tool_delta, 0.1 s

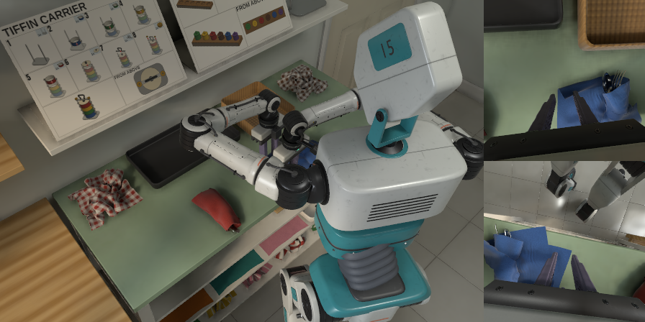R 164 1123 962, 0 100 7, -71 5 -70, 36. L 106 1124 1048, 7 100 -1, 70 -4 72, 44. Base. Camera 1942, 0 74 67, 100 0 0

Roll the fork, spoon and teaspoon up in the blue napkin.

R501502513500500499500 L501500511500500500500 B500500500
